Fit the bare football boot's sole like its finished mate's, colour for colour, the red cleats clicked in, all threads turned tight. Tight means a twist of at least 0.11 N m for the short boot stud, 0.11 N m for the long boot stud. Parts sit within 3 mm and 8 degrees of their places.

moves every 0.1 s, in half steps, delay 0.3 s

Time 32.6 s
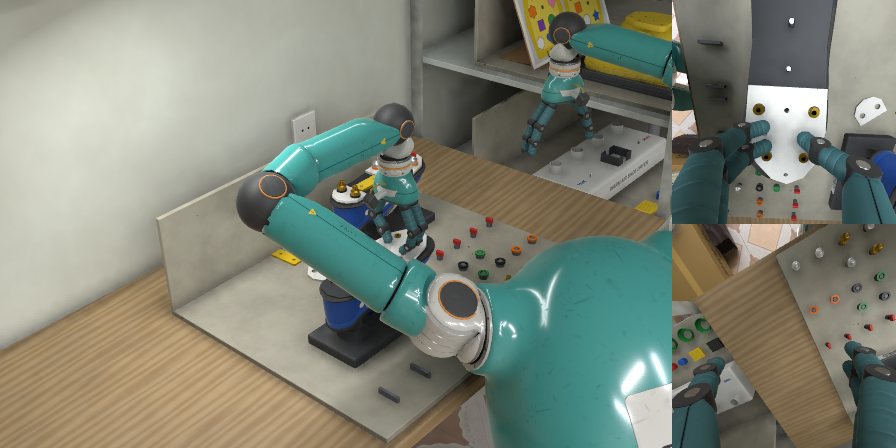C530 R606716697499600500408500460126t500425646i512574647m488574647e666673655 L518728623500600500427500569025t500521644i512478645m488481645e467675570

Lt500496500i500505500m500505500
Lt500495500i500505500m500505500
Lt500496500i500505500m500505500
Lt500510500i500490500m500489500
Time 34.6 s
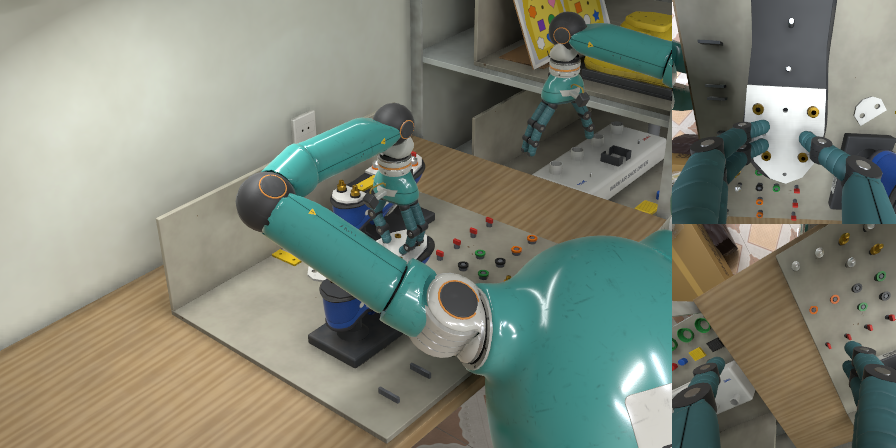C530 R606716697499600500408500460126t500425646i512574647m488574647e666673655 L518728623500600500427500569033t500526645i512476646m488475647e467675570

L467428530499476502500i500497501m500497501
L450432545502464501500t500505502
L435446559502458501500
L427462565502454501500e517488521
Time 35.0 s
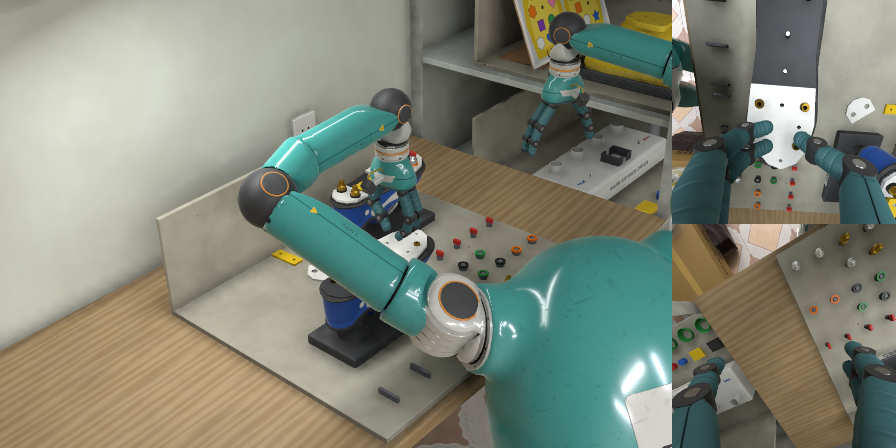C530 R606716697500600500408500460126t500425646i512574647m488574647e666673655 L516717626500600500423500564025t500521644i512479646m488479646e469672571

L422480569502452501500
L421496571502452501500
L423514572502454501500
L424528570503452502500
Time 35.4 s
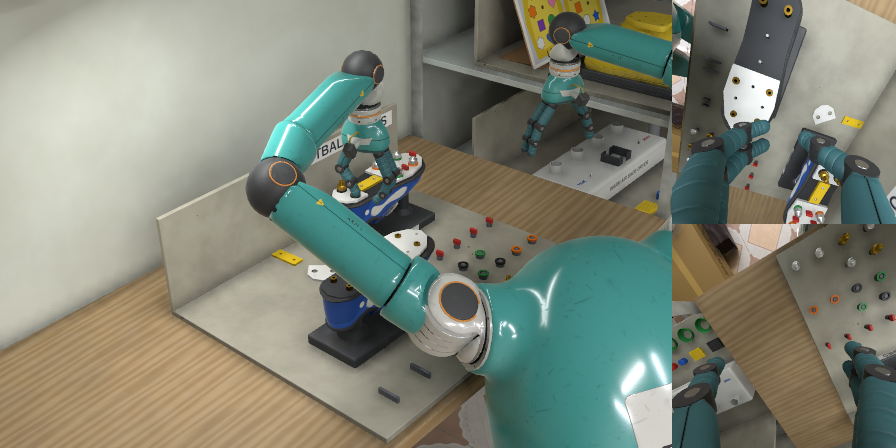C530 R606716697500600500408500460126t500425646i512574647m488574647e666673655 L503707636500600500408500540030t500524646i512477646m488477647e471670573

L429544564503454502500
L435560559503454502500
L442572554503452502500
L450582545502452501500
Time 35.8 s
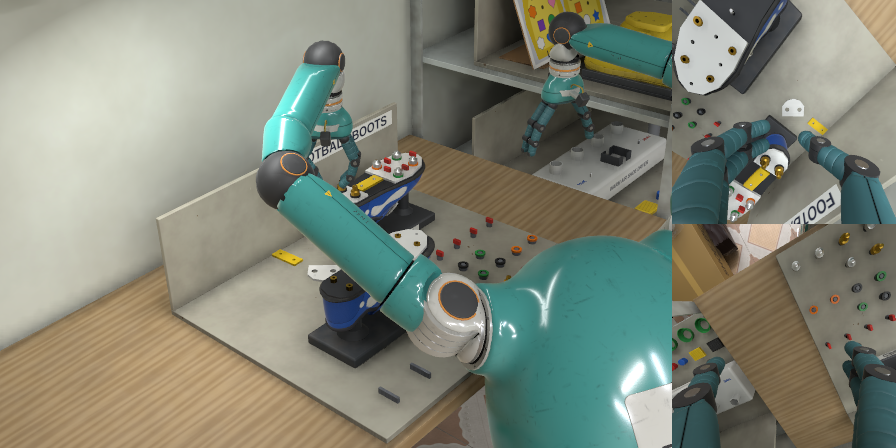C530 R606716697500600500408500460126t500425646i512574647m488574647e666673655 L487709652499600501400499505031t500524646i512477646m488477647e474672582

L462592536503454500500e497532520
L470598530504454501500
L477596520504454501500
L485590513503454500500
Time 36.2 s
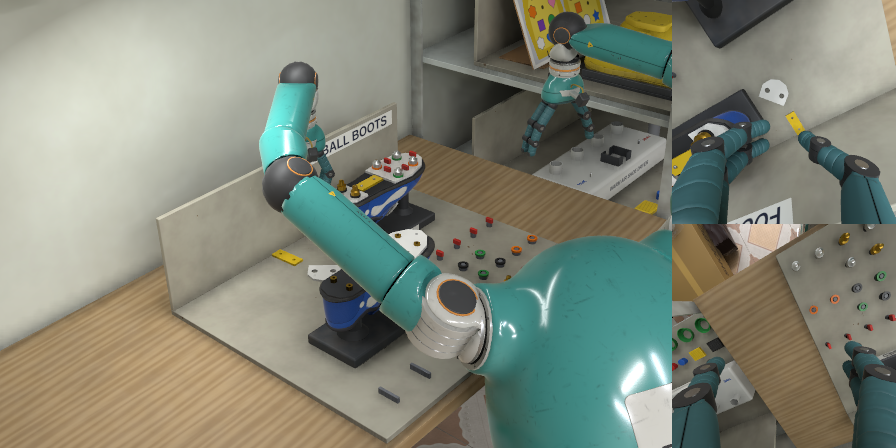C530 R606716697500600500408500460126t500425646i512574647m488574647e666673655 L474724663498600501405498470031t500524646i512477646m488477647e475679590

L491578508503458500500
L496564505503464500500
L497548500503476500500
L498530499502490501500
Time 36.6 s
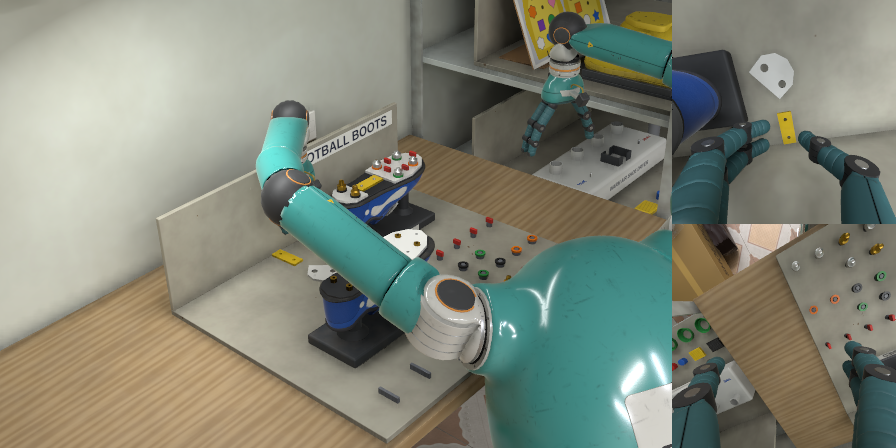C530 R606716697500600500408500460126t500425646i512574647m488574647e666673655 L468747668497600502424499436031t500524646i512477646m488477647e473688593

L500518500500496500500
hold
hold
hold
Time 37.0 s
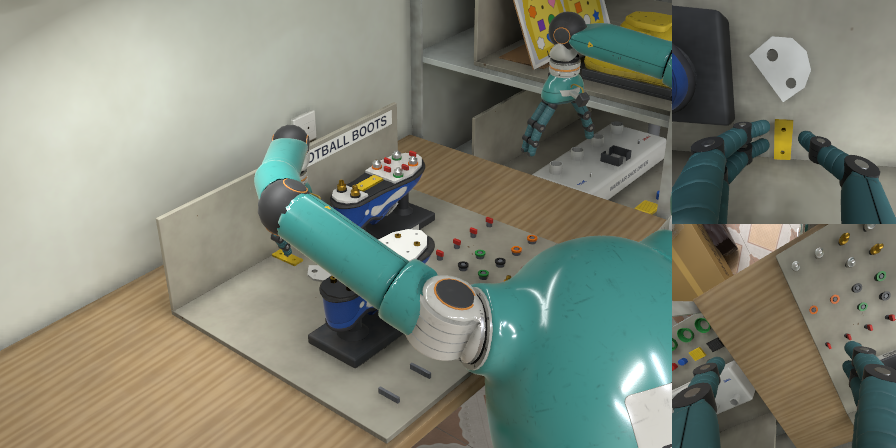C530 R606716697499600500408500460126t500425646i512574647m488574647e666673655 L468756668496600503434500425031t500524646i512477646m488477647e472691593

hold
hold
L491516508
L482530514
L487528510500502500500
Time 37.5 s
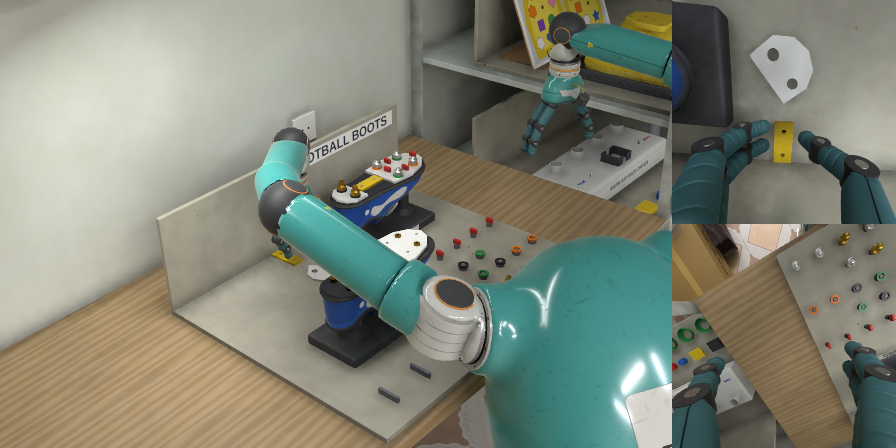C530 R606716697499600500408500460126t500425646i512574647m488574647e666673655 L468757669497600503434500425031t500524646i512477646m488477647e472691593

L496516505
L500508500
L500504500
hold
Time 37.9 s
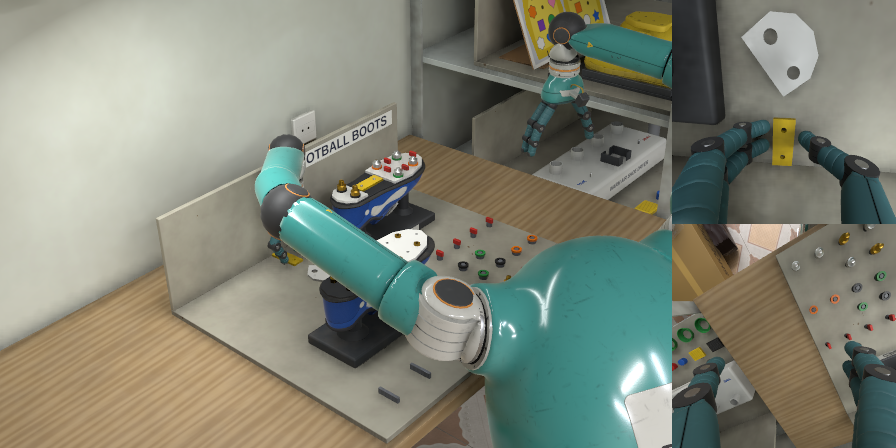C530 R606716698500600500408500460126t500425646i512574647m488574647e666673655 L465761671497600503434500425031t500524646i512477646m488477647e473694595

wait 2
Lt500495500i500504500m500505500
hold
Lt500495500i500504500m500505500
Lt500495500i500504500m500505500
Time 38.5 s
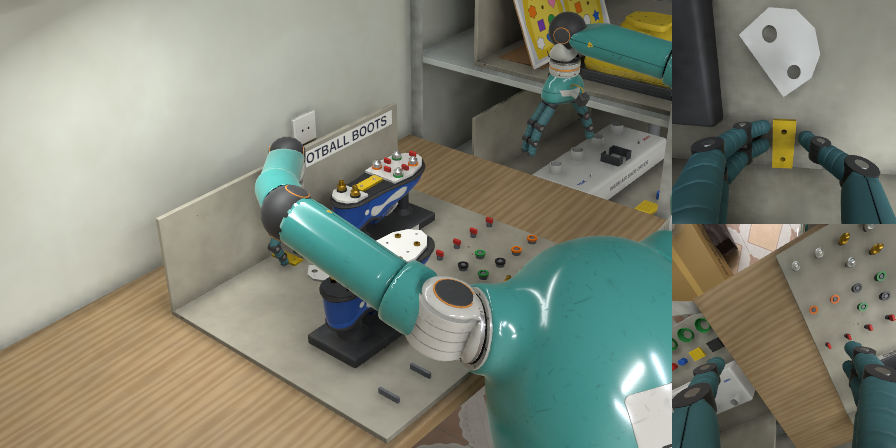C530 R606716697499600500408500460126t500425646i512574647m488574647e666673655 L465762671497600503434500425030t500524646i512477646m488477647e472695595

Lt500495500i500504500m500505500
Lt500495500i500504500m500505500
Lt500495500i500505500m500505500
Lt500495500i500505500m500506500
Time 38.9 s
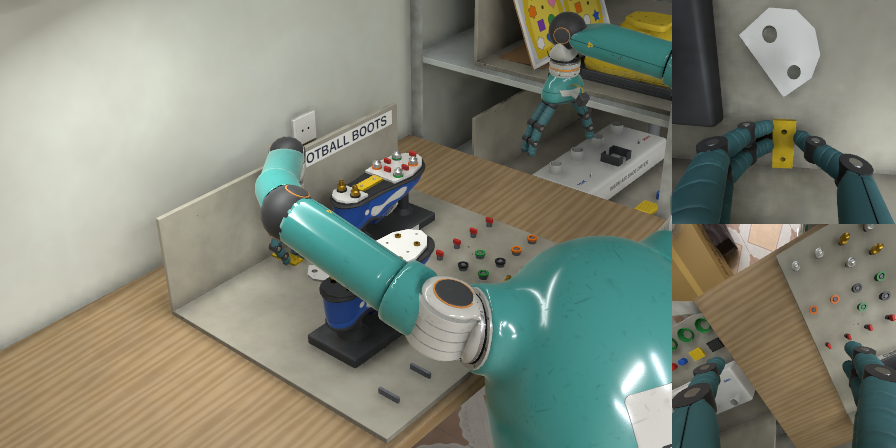C530 R606716697499600500408500460126t500425646i512574647m488574647e666673655 L465762671497600503434500425018t500517646i512482646m488483647e472695595

Lt500495500i500505500m500501500
Li500505500
Lt500497498i500501499m500504498
Lt500494497i500504498m500507498
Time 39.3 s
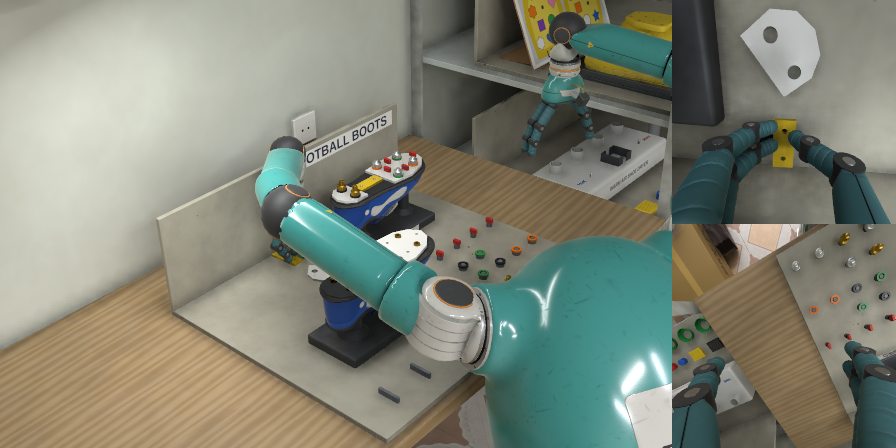C530 R606716697499600500408500460126t500425646i512574647m488574647e666673655 L465762671497600503434500425009t500512646i512486647m488487648e473695595

Lt500491496i500506497m500509497
Lt500491496i500507497
hold
hold
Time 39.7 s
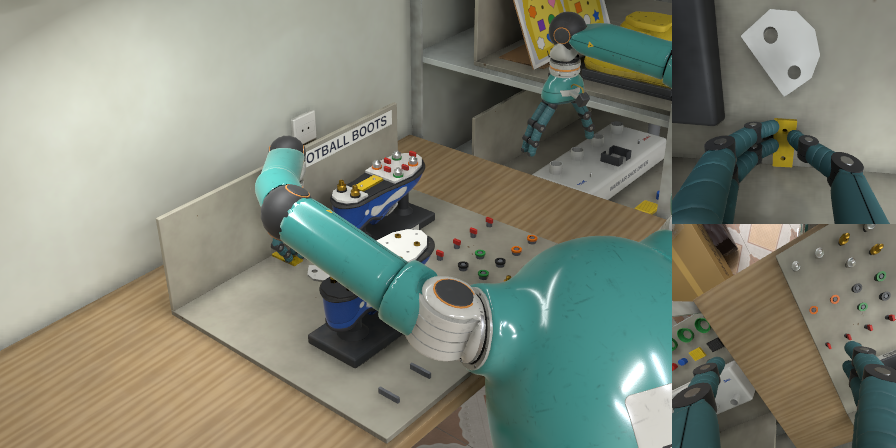C530 R606716697499600500408500460126t500425646i512574647m488574647e666673655 L465762671497600503434500425006t500512646i512486647m488490646e472695595

hold
L500502500
L500500500
L502496501
L502492501
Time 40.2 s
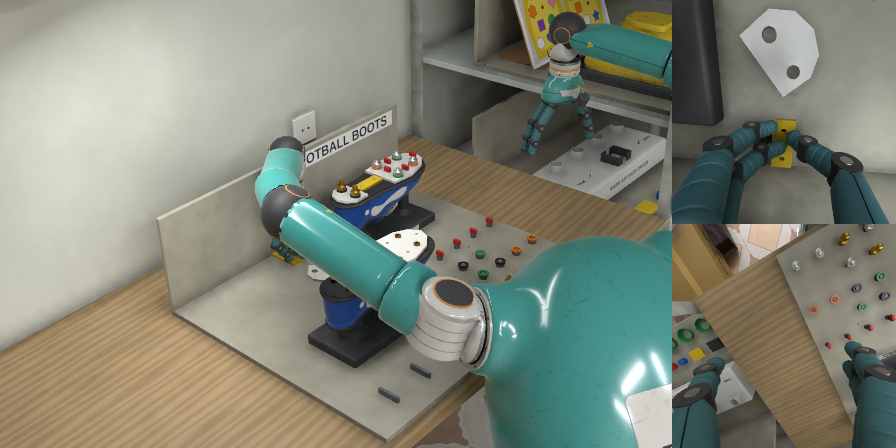C530 R606716697499600500408500460126t500425646i512574647m488574647e666673655 L465762671497600503434500425003t500511645i512485647m488496644e472695595

L500488500
L500476497
L502462494500504500500
L514450475500516500500
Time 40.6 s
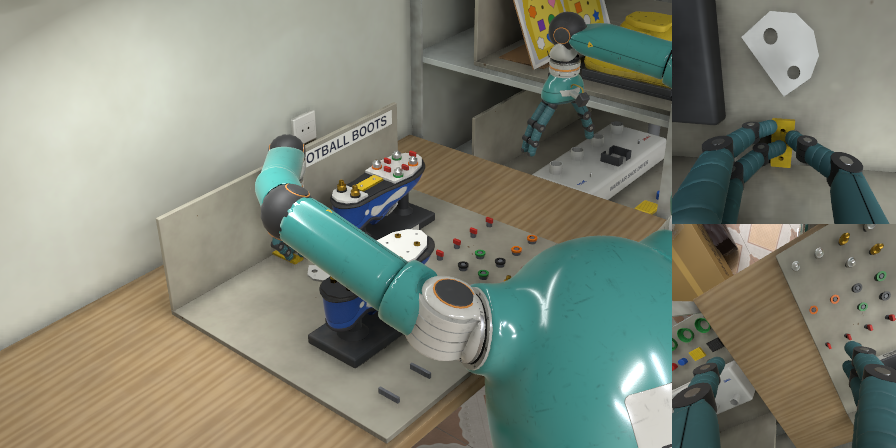C530 R606716697499600500408500460126t500425646i512574647m488574647e666673655 L465760671497600503434500425003t500510645i512484647m488496644e473694595

L522442454497530500500
L530438435497544500500
L537438425498554499500e473460427
L540440418498556499500
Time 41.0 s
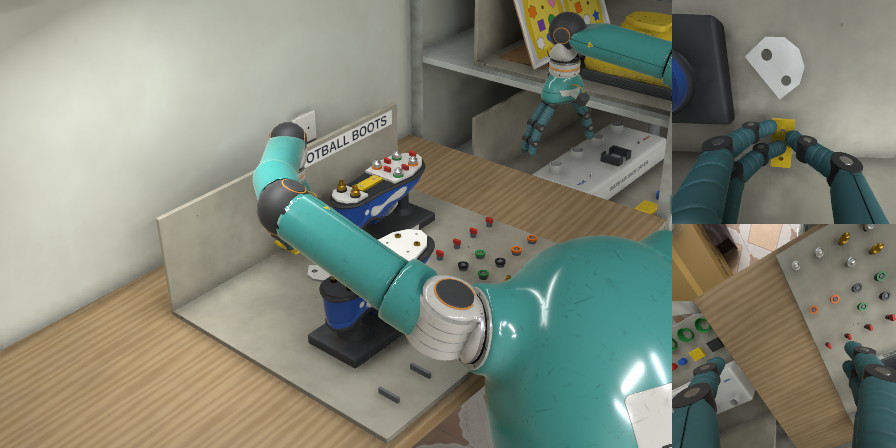C530 R606716697499600500408500460126t500425646i512574647m488574647e666673655 L468750665497600503425500433003t500510645i512484647m488496644e470689590

L542444416498558499500
L541448413498560499500
L541450413498560499500
L542452412498558499500
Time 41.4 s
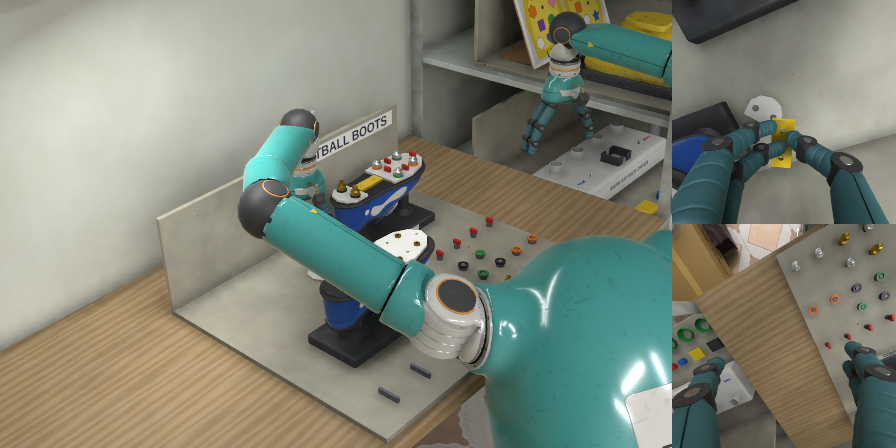C530 R606716697499600500408500460126t500425646i512574647m488574647e666673655 L477737648498600504405500470003t500510645i512484647m488496644e464682573

L544454410498558499500
L546458410498558499500
L546464410498560499500
L543472414498560499500
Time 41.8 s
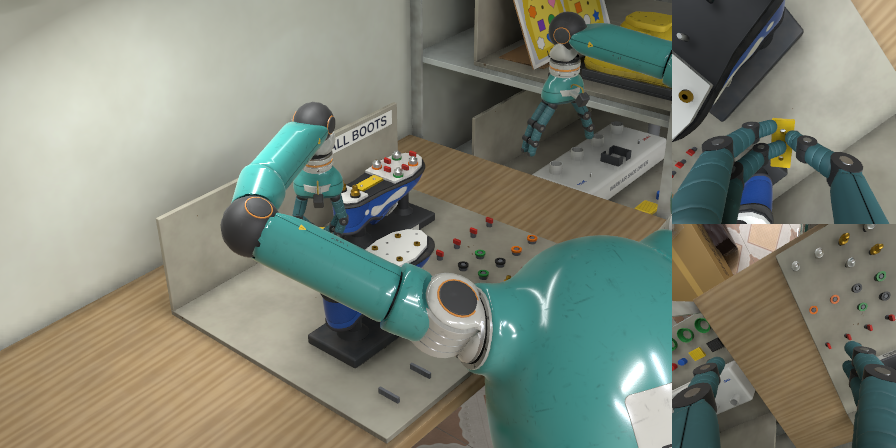C530 R606716697499600500408500460126t500425646i512574647m488574647e666673655 L486727629500600504401499513003t500510645i512484647m488496644e460681558

L538482421498556499500
L531500436498548499500
L524514453498538499500
L513518473498522499500
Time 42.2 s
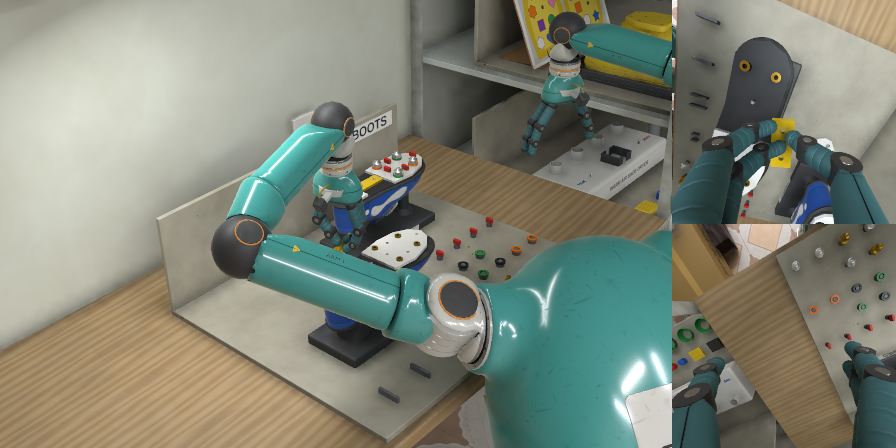C530 R606716697499600500408500460126t500425646i512574647m488574647e666673655 L494721612501600504413499550003t500510645i512484647m488496644e459682549

L506518489
L501512498498502499500
hold
L500500500
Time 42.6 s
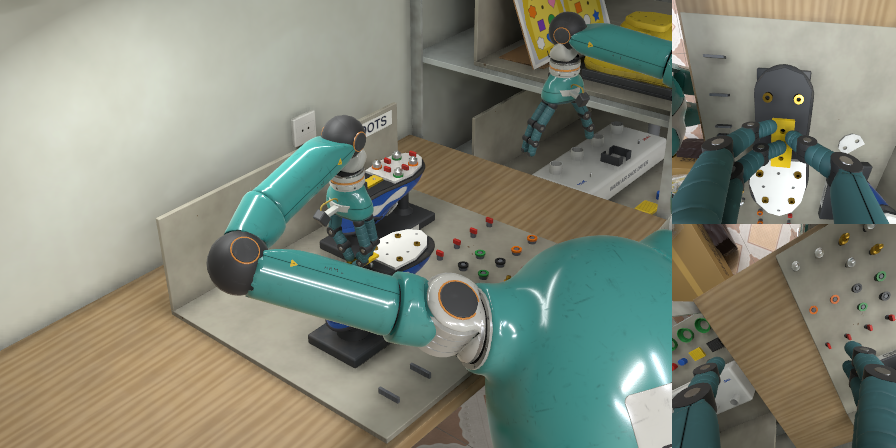C530 R606716697499600500408500460126t500425646i512574647m488574647e666673655 L498723603502600503427500569003t500510645i512484647m488496644e458684542

hold
hold
L510494510
L521490521
L527490528
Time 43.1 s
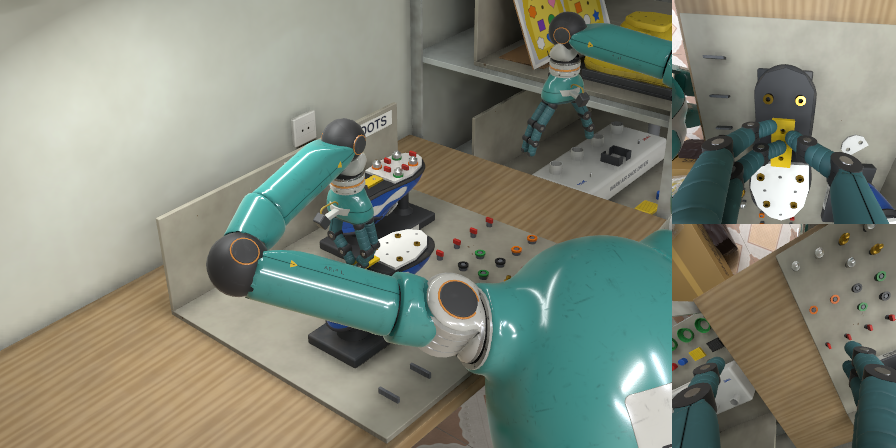C530 R606716697499600500408500460126t500425646i512574647m488574647e666673655 L498725603503600502428500569003t500510645i512484647m488496644e458685542

L525494527
L518496519
L512496511
L505498506
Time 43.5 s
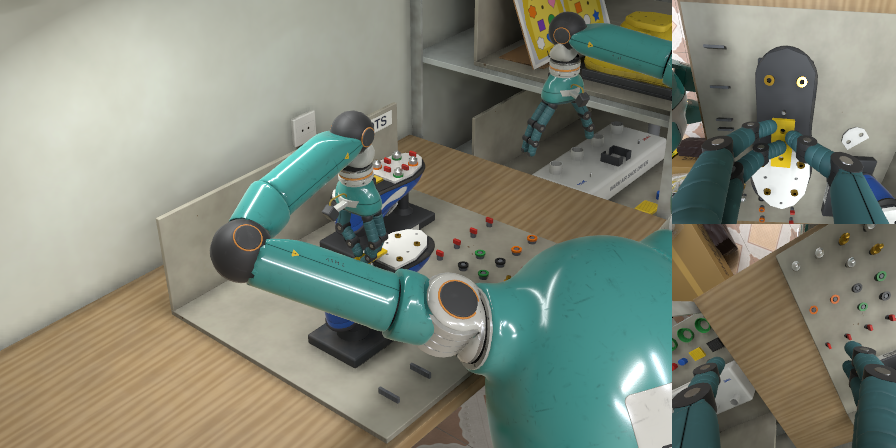C530 R606716697500600500408500460126t500425646i512574647m488574647e666673655 L503723608503600502428500569003t500510645i512484647m488496644e459682549

hold
hold
hold
hold
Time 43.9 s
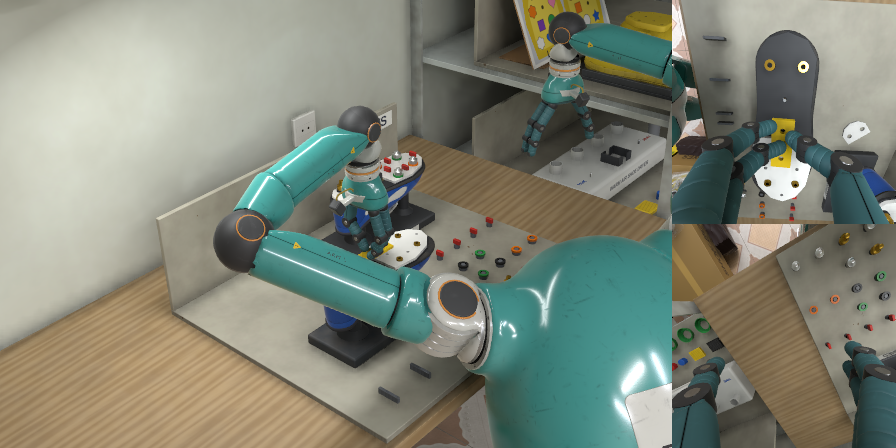C530 R606716697500600500408500460126t500425646i512574647m488574647e666673655 L505722610503600502428500569003t500510645i512484647m488496644e460681551

L495502494501500498500
L487504487500500497500
L477508480498498496500
L473510477496498495500
L474508478
L481506483497500498500
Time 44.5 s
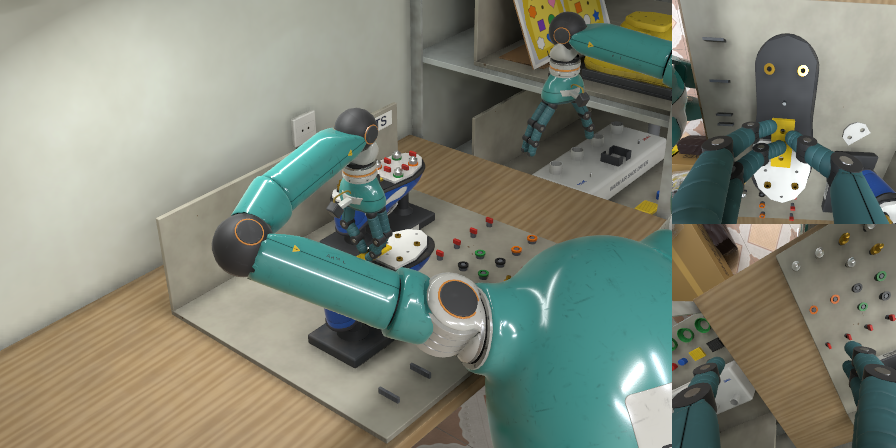C530 R606716697499600500408500460126t500425646i512574647m488574647e666673655 L504723609504600503428501569003t500510645i512484647m488496644e459682549

L489504492
hold
L500500500
hold
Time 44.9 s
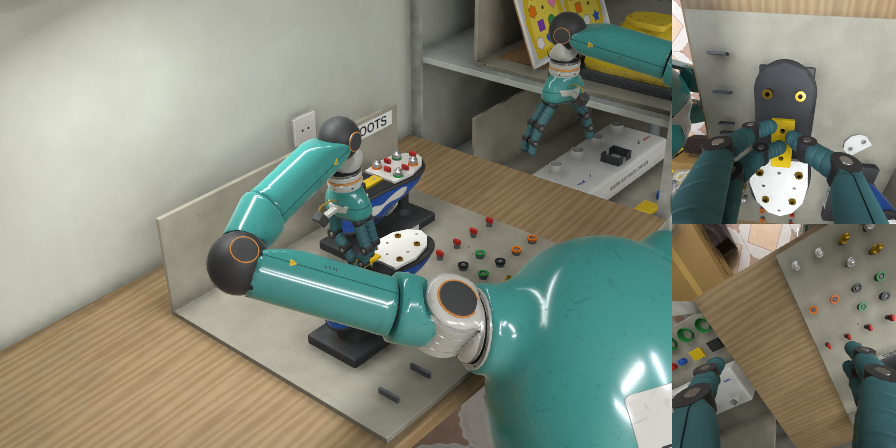C530 R606716697499600500408500460126t500425646i512574647m488574647e666673655 L498725604507600500427505568003t500510645i512484647m488496644e457686542

hold
L505502504500498500500
L508506506
L505508504
L503506500
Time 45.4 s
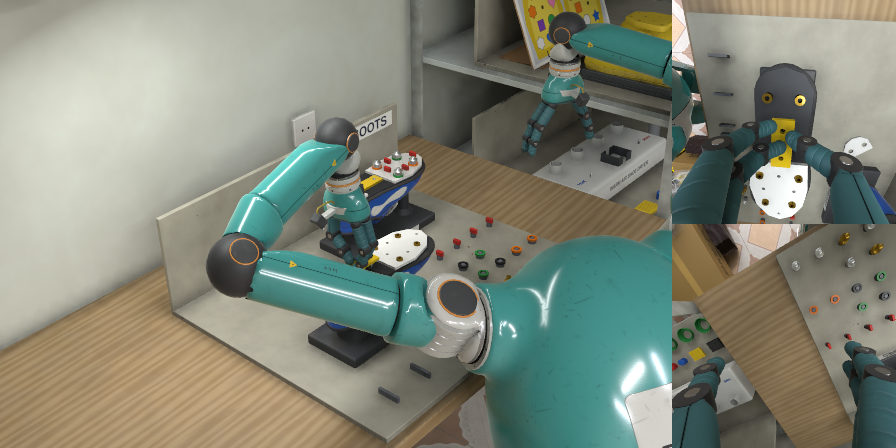C530 R606716697499600500408500460126t500425646i512574647m488574647e666673655 L498725604507600500427505568003t500510645i512484647m488496644e457685542

L501506498
L500506500
L499508502
L500508500
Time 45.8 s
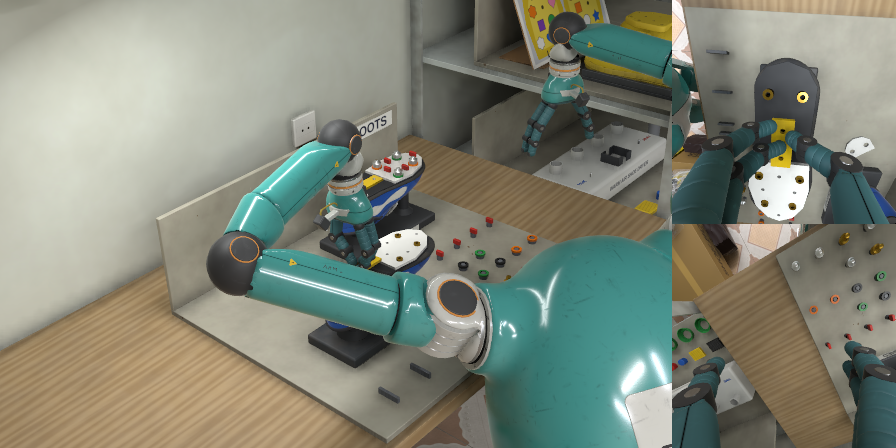C530 R606716697500600500408500460126t500425646i512574647m488574647e666673655 L499726604507600500426505568003t500510645i512484647m488496644e457686543

L500506500
L500504500
hold
L500502500
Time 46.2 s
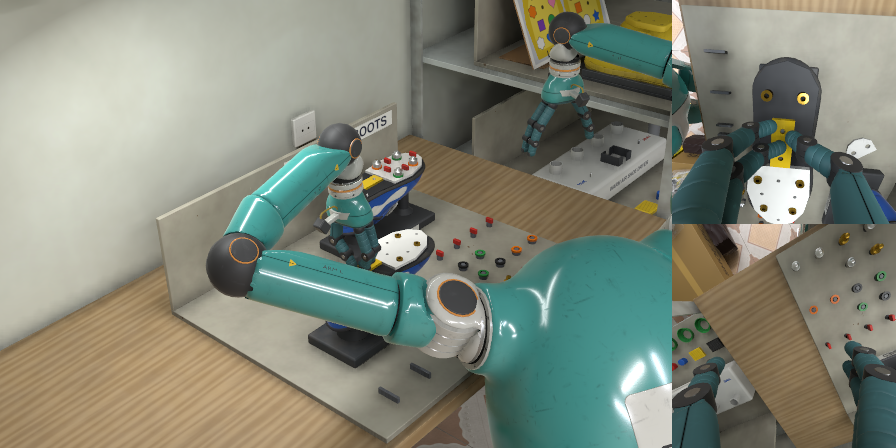C530 R606716697499600500408500460126t500425646i512574647m488574647e666673655 L499728604507600500426505568003t500510645i512484647m488496644e457686543

hold
hold
Li500509497
Lt500497498i500506498m500497501
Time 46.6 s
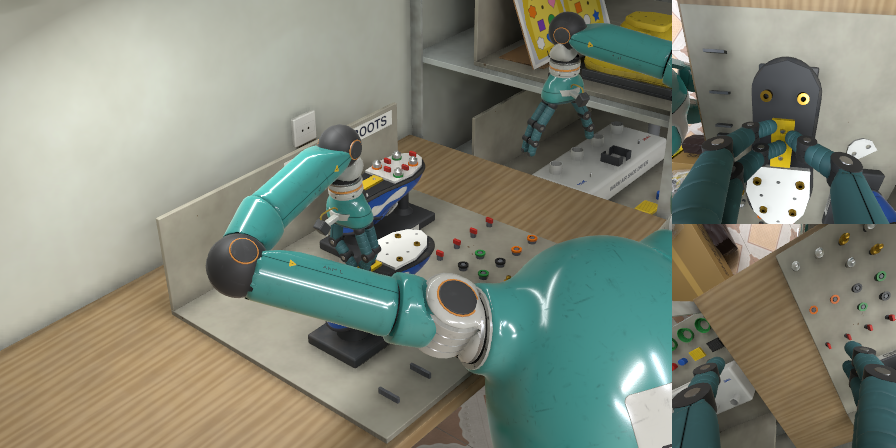C530 R606716697499600500408500460126t500425646i512574647m488574647e666673655 L499728604507600500426505568003t500510645i512484647m488496644e457686543

Lt500504500i500501499m500490502
Lt500509500i500497499m500487502
Lt500510501m500489502
Li500497500
Lm500497500
Lt500501500m500497500
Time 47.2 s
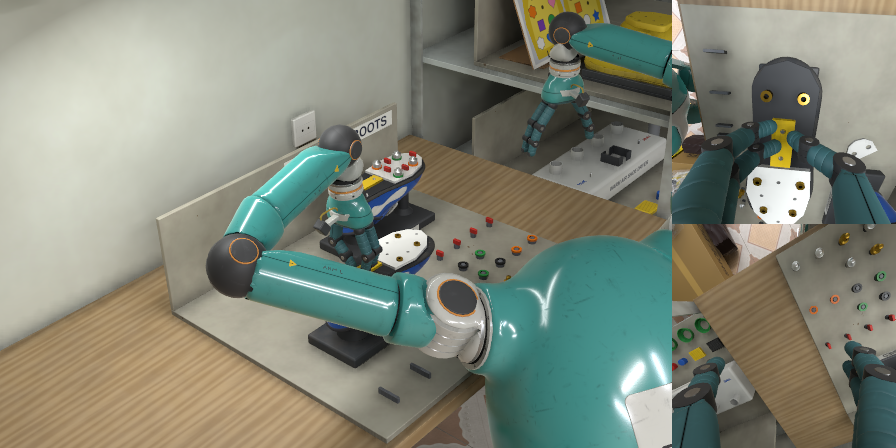C530 R606716697499600500408500460126t500425646i512574647m488574647e666673655 L499728604507600500426505568014t500516645i512483646m488486646e457686543

Lm500499500
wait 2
L500482500t500509500i500491500m500491500
L499466504500498500500t500517500i500482500m500483500
L492464527499492502500t500523500i500476500m500477500
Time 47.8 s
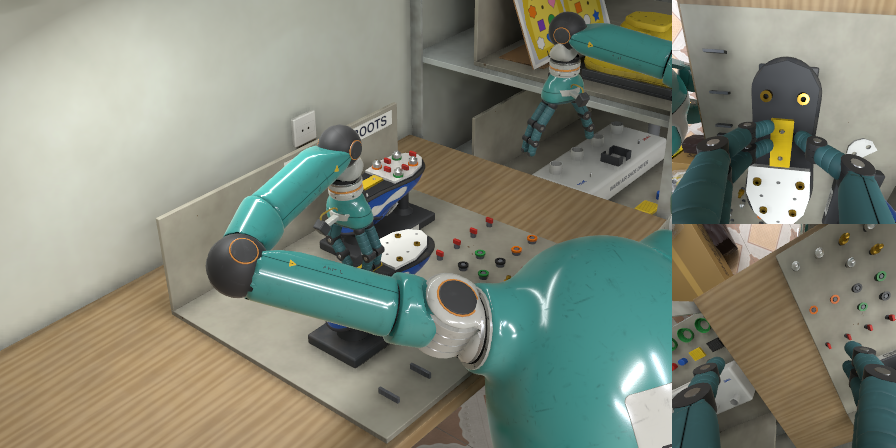C530 R606716697499600500408500460126t500425646i512574647m488574647e666673655 L499728604507600500426505568022t500520645i512482646m488481647e457686543

L484472551499486502500e511476541
L476490577499478502500i500490500
L471510594499472504500
L469530600499470504500m500498500
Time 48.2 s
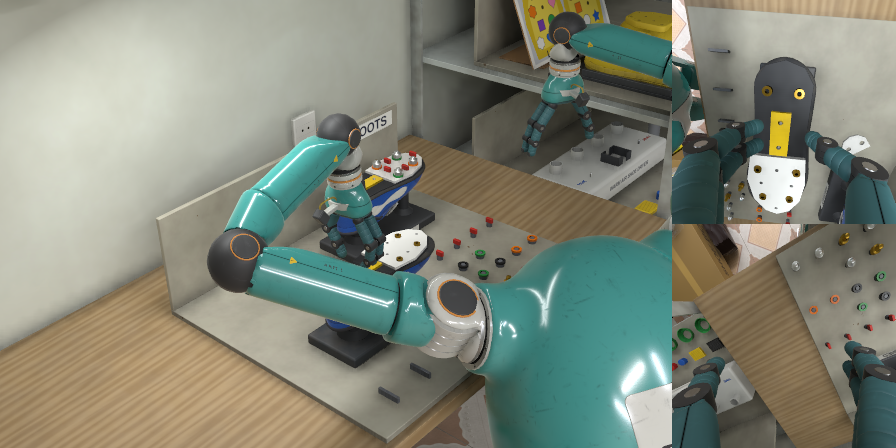C530 R606716697500600500408500460126t500425646i512574647m488574647e666673655 L498722608506600500424505565059t500539646i512462647m488463647e459683548

L470540598500472503500
L471548594500472503500e516502568
L471554591499470504500
L473562588499470504500
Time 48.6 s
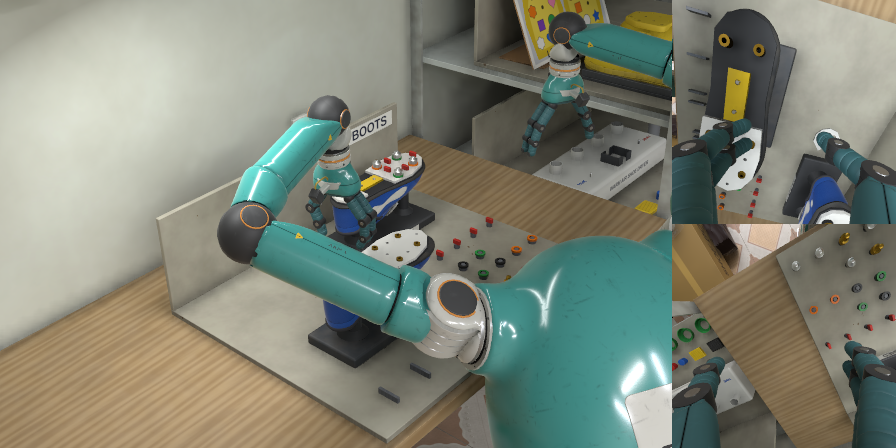C530 R606716697500600500408500460126t500425646i512574647m488574647e666673655 L492725628504600500412504548071t500545645i512456647m488457647e461682563

L475570582502472504500
L478570569502472504500
L483570555500472503500
L489564537502476501500
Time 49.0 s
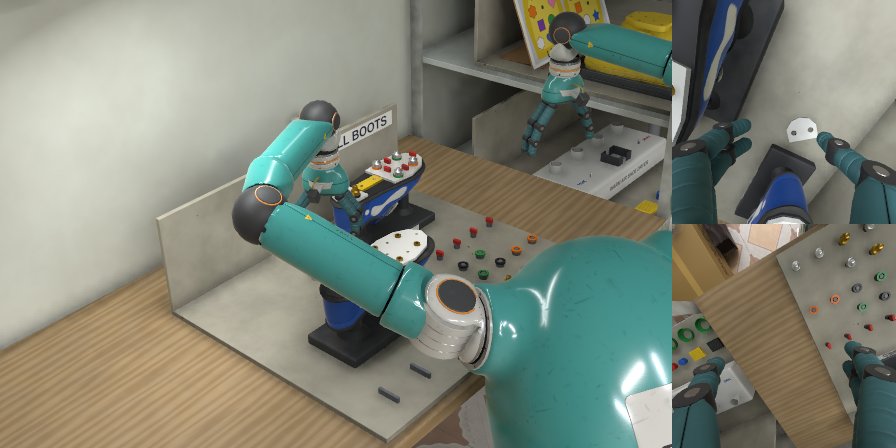C530 R606716697500600500408500460126t500425646i512574647m488574647e666673655 L486737648502600499404503528071t500545645i512456647m488456647e465685578

L493554522503482502500
L494540511502488501500
L499526504e502502504
Le502498501
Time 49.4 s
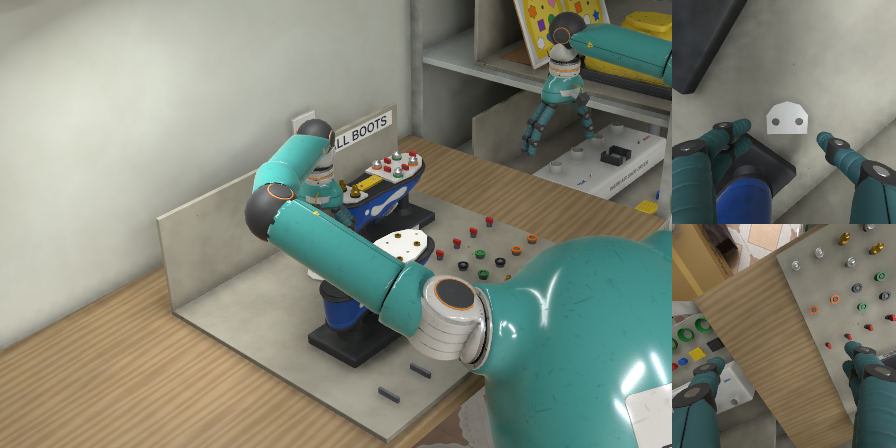C530 R606716697500600500408500460126t500425646i512574647m488574647e666673655 L482752658501600499400501509071t500545645i512456647m488456647e467690586

hold
hold
L498500499
hold
